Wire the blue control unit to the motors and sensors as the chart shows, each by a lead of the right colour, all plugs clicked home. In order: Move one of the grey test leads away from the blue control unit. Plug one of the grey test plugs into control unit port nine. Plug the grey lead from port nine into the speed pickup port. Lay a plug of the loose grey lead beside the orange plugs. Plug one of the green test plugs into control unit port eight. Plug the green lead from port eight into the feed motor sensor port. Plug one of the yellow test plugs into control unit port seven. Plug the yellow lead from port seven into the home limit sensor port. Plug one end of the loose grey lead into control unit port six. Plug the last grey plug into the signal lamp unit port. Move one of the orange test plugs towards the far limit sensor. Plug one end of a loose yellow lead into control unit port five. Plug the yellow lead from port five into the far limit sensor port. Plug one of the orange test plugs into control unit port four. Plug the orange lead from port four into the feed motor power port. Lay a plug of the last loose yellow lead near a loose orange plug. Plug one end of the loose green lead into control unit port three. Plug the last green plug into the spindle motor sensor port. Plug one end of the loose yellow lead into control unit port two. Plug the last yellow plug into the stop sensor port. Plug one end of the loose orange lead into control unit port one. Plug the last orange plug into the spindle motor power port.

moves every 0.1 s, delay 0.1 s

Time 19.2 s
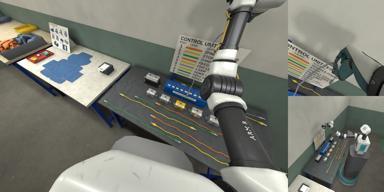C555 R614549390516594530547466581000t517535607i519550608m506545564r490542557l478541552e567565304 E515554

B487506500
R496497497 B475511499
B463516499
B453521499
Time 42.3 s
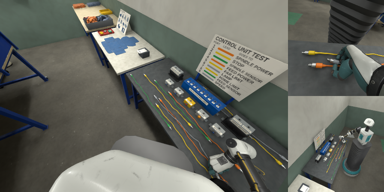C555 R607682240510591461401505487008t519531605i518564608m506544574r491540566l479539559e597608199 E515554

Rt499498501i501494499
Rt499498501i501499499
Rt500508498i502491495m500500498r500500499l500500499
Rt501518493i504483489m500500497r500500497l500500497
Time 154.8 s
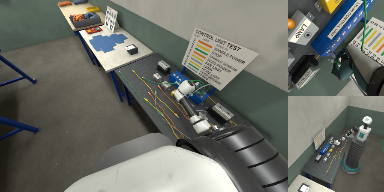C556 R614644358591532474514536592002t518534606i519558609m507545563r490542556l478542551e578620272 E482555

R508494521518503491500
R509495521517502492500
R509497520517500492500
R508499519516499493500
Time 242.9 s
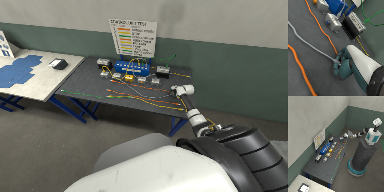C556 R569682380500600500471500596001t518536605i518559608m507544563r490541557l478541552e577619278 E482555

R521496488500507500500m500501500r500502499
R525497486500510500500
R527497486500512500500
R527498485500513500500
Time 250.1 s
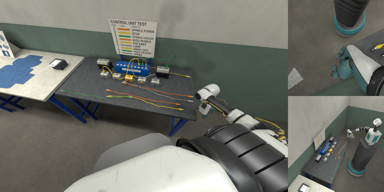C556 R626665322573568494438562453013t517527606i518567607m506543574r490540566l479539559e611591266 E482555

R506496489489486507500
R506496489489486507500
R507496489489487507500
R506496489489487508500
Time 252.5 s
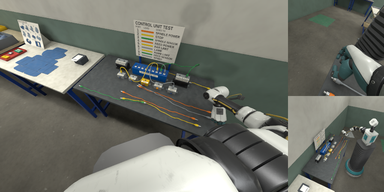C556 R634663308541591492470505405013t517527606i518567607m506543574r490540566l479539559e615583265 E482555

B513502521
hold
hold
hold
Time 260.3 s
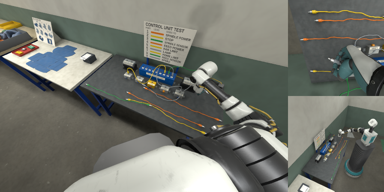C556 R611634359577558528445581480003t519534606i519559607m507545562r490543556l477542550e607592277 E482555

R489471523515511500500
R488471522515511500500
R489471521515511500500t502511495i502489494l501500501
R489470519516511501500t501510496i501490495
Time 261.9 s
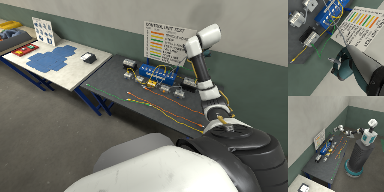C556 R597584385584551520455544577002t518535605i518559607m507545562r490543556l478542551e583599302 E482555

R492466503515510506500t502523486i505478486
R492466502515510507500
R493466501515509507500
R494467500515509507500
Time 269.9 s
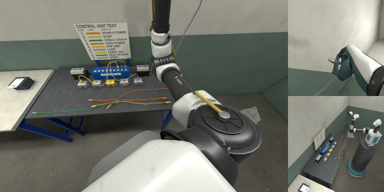C556 R547503384534565568529424558002t516535606i518558608m507545562r490543555l478542550e522567341 E466555

R494498497500498496500
R488498496500495491500
R482499495499493487500
R478499494499492485500
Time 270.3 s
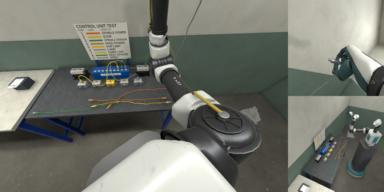C556 R543503384537561570517422560002t516535606i518558608m507545562r490543555l478542550e519569340 E466555

R477499494499491484500
R478499494498491484500
R481499495498492486500t504523487i506476481
R485498496499493489500
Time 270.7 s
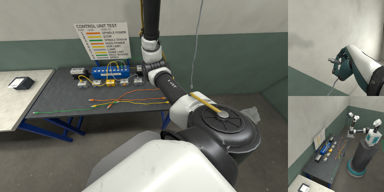C556 R536503382541555573494422562002t516535606i518558608m507545562r490543555l478542550e513571338 E466555

R491498497
R497499498500498498500
hold
hold
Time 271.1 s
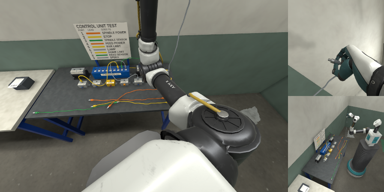C556 R533503382541552575485423562002t516535606i518558608m507545562r490543555l478542550e510572337 E466555

hold
R499497497 B502500500
B509501500
B520501500
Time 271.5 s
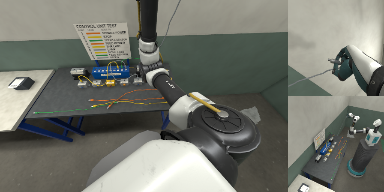C556 R533503382541552575485423562002t516535606i518558608m507545562r490543555l478542550e509571338 E466555

B529502499
B532502499
B527501499
B517501500
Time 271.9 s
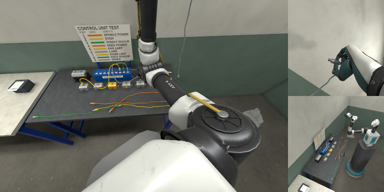C556 R532503383541553574485423562002t516535606i518558608m507545562r490543555l478542550e511572335 E466555

hold
hold
hold
hold
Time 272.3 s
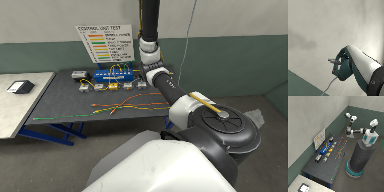C556 R534503381541552575485423562002t516535606i518558608m507545562r490543555l478542550e510571337 E466555

hold
hold
hold
hold
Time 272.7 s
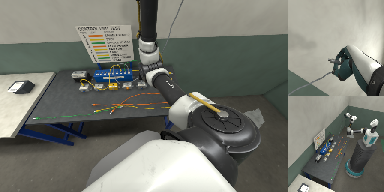C556 R533503382541552574485423562002t516535606i518558608m507545562r490543555l478542550e510571336 E466555

hold
hold
hold
hold
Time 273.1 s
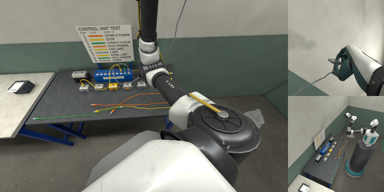C556 R533503382541552575485423562002t516535606i518558608m507545562r490543555l478542550e510571337 E466555

R498499499 E503500
E506500
hold
hold
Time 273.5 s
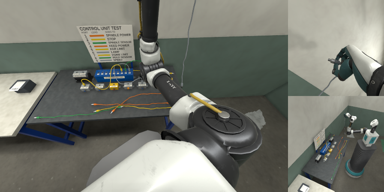C556 R535503382542552574486423563002t516535606i518558608m507545562r490543555l478542550e511572336 E467555

hold
hold
hold
hold
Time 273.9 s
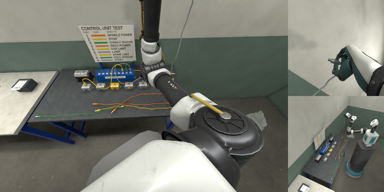C556 R536503381543552574486423563002t516535606i518558608m507545562r490543555l478542550e512572337 E467555

hold
hold
R500498498
R501498498
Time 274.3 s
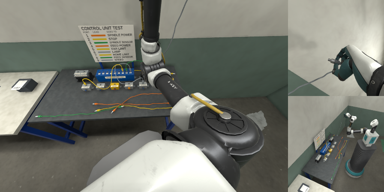C556 R536503382543552574486423563002t516535606i518558608m507545562r490543555l478542550e512572337 E467555

hold
hold
hold
R499509498
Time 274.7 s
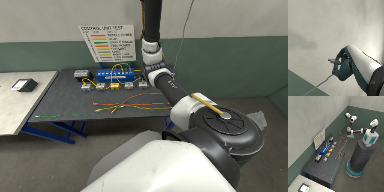C556 R536503382543552574486423563002t516535606i518558608m507545562r490543555l478542550e512572337 E467555

R499522498
R499535498
R500541498
R500544498
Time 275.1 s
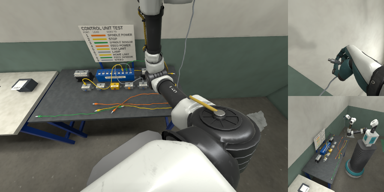C556 R536517382543552574486423562002t516535606i518558608m507545562r490543555l478542550e520587333 E467555

R500542498
R498535498499500500500
R497526498
R496517498
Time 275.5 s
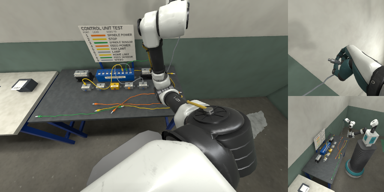C556 R536532382543553573486423563002t516535606i518558608m507545562r490543555l478542550e528599326 E467555

R496510499t503520490i505479484
R497507500t502515493i504483487m500500499r500501499l500501499
R497506500t501511496i503486490
R497506500t502511496i503487491
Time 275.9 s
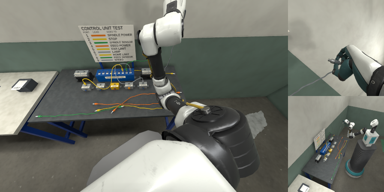C556 R535537382543553573486424563003t515534606i519557608m507545562r490544555l478542550e531605321 E467555

R496507500l500500501
R496507500
R496506500i503488492m500500501r500499501
R496506500
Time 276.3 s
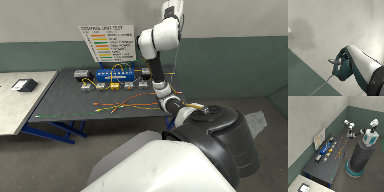C556 R534541383543553573486424563004t515533607i518557608m507545562r490544555l477542550e532608318 E467555

R497506500
R497506500
R496506500
R495506500
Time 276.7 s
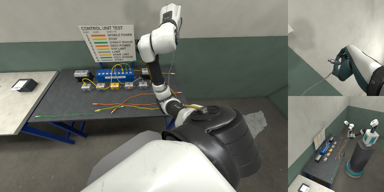C556 R533544384543553573486424563004t515533607i518557608m507545562r490543556l477542551e532611316 E467555

R493507501
R485508506
R474510512
R464515518
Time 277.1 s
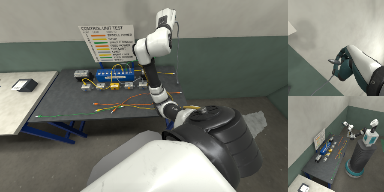C556 R526549387543553573487424563004t515533607i519557608m507545562r490543556l477542551e523613311 E467555

R458521522t502513494i502488493l501500500
R458526523t503516492i503486491
R459530522t503515492
R462533521501500500500
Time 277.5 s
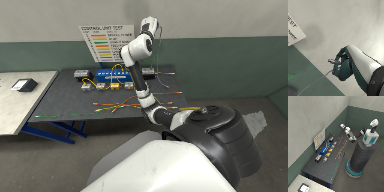C556 R510560397543553573487424563003t515533607i519557608m507545562r490543556l478542551e511615303 E467555

R464535520t503513494i502488493
R465537519
R466538517t503514493i503487492
R467541516t503513494i502488493
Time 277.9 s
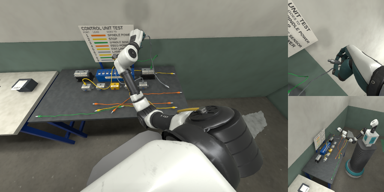C556 R495576406544553573487424563003t515533607i518557608m507545562r490543556l478542551e506616299 E467555

R470540515t503515492i503486491
R475536513t503518491i503484490
R480529510t504520489i503482488
R489515505t505522487i504480486
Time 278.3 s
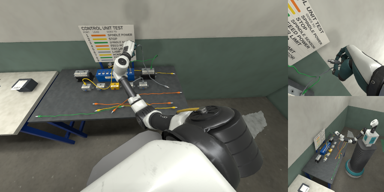C556 R485591412544553573487424563003t515534606i520557608m507545562r490543556l478542551e506616299 E467555

Ri503481486
Rt504517491i503484490m500500499r500501499l500500499
R500498498t503512494i502488493
Rt503512495
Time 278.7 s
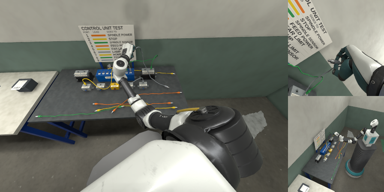C556 R483593413543553573487423563003t515534606i519558608m507545562r490544555l478542550e505615299 E467555

Rl500500501
hold
R501498498500500499500
R506499498498500497500
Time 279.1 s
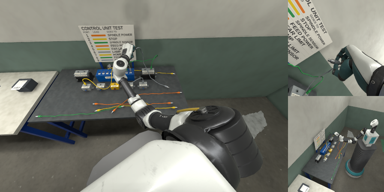C556 R483594413543553573486423563003t515533607i519558608m507545561r490544555l477542551e505615299 E467555

R513501498495499493500
R519502497493499490500
R523503496491499487500t503513493m500500501r500499501
R525504496490499486500
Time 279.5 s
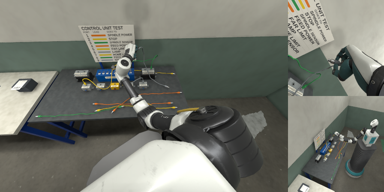C556 R491595412549553569476433570003t515533607i519558608m507545562r490544555l477542551e509617299 E467555

R526504497490499486500
R527504497490499486500
R526504497490499486500
R526504496490499485500
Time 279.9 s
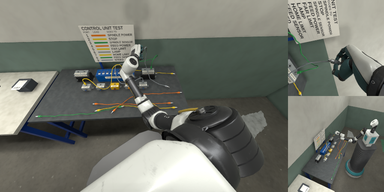C556 R502598411559552562463450578003t516533606i519558608m507545562r490543556l477542551e515619300 E467555

R526505496490499485500
R526504496490499486500
R526504496490499486500
R526504496490499486500
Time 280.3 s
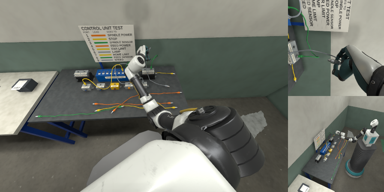C556 R513600410567548556454469583003t516533606i519558608m507545562r490543556l477542551e520620300 E467555

R526505497490499486500
R526505497491499486500
R525505497491499486500
R522504496492499488500
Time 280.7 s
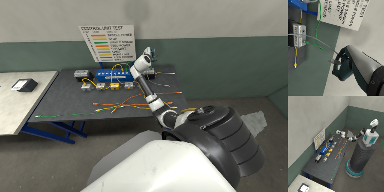C556 R524603409576541551448491585003t516533606i519558608m507545562r490543556l477542551e528620302 E467555

R517502497493499491500i502489494l501500500
R509500497496500495500
hold
hold
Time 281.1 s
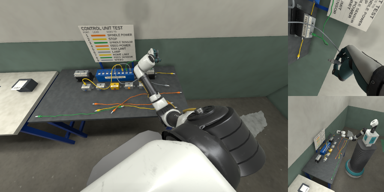C556 R530604408580537548447504585003t516533606i518558608m507545562r490543556l478542551e533620303 E467555

R499498499
hold
hold
R500498500
hold
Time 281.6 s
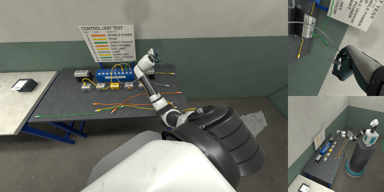C556 R530604408580537548447504585003t516533606i518558608m507545562r490543556l478542551e533620303 E467555

hold
hold
B502501502
B508502506
R499498499 B517505512
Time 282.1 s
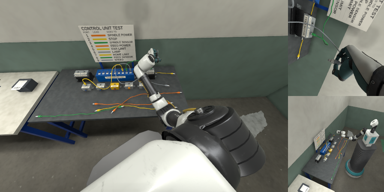C556 R530604409580537548447504585003t516533606i518558608m507545562r490543556l478542551e533620303 E467555

B525507519
B533510525
B539512529
B543513532
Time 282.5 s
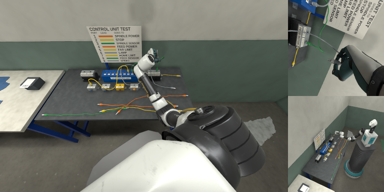C556 R529604409579537548447504585003t516533606i518558608m507545562r490543556l478542551e529620306 E467555

B545514534
B546514535
B545514534
B541513532
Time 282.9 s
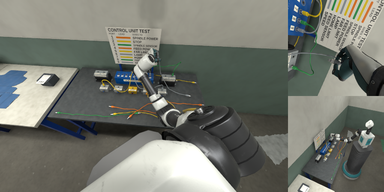C556 R530604409580537548447504585003t516534606i518558608m507545562r490543556l478542551e530620305 E467555

B537512529
B531509524
B523506517
B515504511
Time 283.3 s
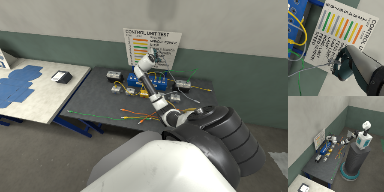C556 R531604408580537548447504585003t516534606i518558608m507545562r490543556l478542551e533620303 E467555

B506502505
hold
hold
hold
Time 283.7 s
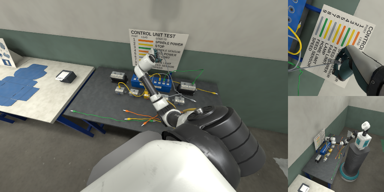C556 R531604408580537548447504585003t516534606i518558608m507545562r490543556l478542551e534620302 E467555

hold
hold
hold
hold
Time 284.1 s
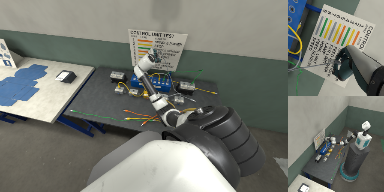C556 R530604409580537548447504585003t516534606i518558608m507545562r490543556l478542551e533620303 E467555

hold
hold
R500511498
R501525498
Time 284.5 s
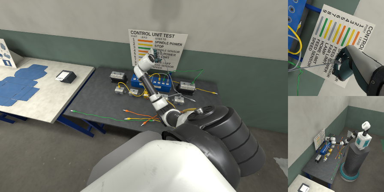C556 R530604409580537548447504585003t516534606i518558608m507545562r490543556l478542551e533620303 E467555

R502538497
R502544497
R501547497
R501545498
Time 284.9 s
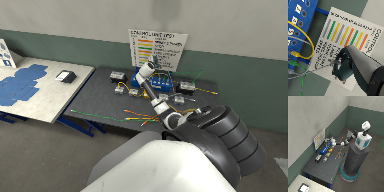C556 R531619408580537548447504585003t516534606i518558608m507545562r490543556l478542551e536623298 E467555

R500543499
R500540499
R500535498
R500530498t504516492i503487493
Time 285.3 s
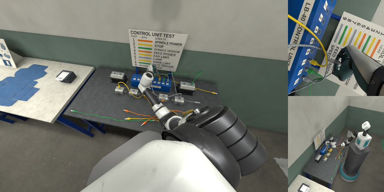C556 R531640408580537548447504585003t516534606i518558608m507545562r490543556l478542551e537625293 E467555

R500522499t503513494i502488493
R500515499t504515493i503486492
R501508499t504517492i503483490
Rt505519490i504481488
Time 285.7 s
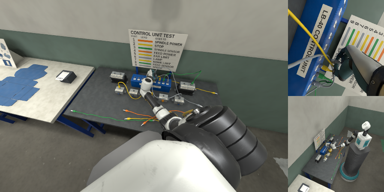C556 R531648408580537548447504585003t515534606i518558608m507545562r490543556l478542551e537625293 E467555

Rt505521488i504480486
Rt506523486i504478484
Rt507524485i505477483
Rt507524485
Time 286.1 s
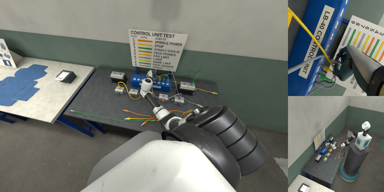C556 R531649408579537548447504585002t514535605i519558608m507545562r490543556l478542551e537625293 E467555

hold
hold
R501501499505500502500
R501504500509499504500
